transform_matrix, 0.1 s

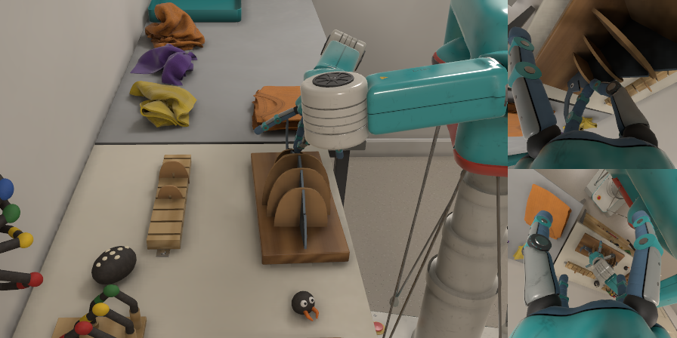R 248 -80 440, 0 0 -100, 0 100 0, 126, tips 0 -73 123, 72 0 123, 0 72 123, -72 0 123. L 416 98 97, 34 8 -94, -24 97 0, 0, tips 0 4 123, 91 0 112, 0 -5 123, -91 0 113. Camera 333 1101 682, 15 -83 -54, -98 -18 1
right matrix: -1.000 -0.001 -0.002 0.248 -0.001 1.000 0.000 -0.080 0.002 0.000 -1.000 0.440; gripper: 0.126; thumb: 0.000 -0.073 0.123; index: 0.072 0.000 0.123; middle: 0.000 0.072 0.123; ring: -0.072 0.000 0.123
left matrix: -0.911 -0.241 0.336 0.416 -0.226 0.971 0.082 0.098 -0.346 -0.001 -0.938 0.097; gripper: 0.000; thumb: 0.000 0.004 0.123; index: 0.091 0.000 0.112; middle: 0.000 -0.005 0.123; ring: -0.091 0.000 0.113

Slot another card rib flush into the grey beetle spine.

right matrix: -1.000 -0.001 -0.001 0.248 -0.001 1.000 0.000 -0.080 0.001 0.000 -1.000 0.440
left matrix: -0.911 -0.241 0.334 0.416 -0.227 0.971 0.082 0.099 -0.344 -0.001 -0.939 0.091; thumb: 0.000 -0.001 0.120; index: 0.087 0.000 0.115; middle: 0.000 0.004 0.118; ring: -0.087 0.000 0.116
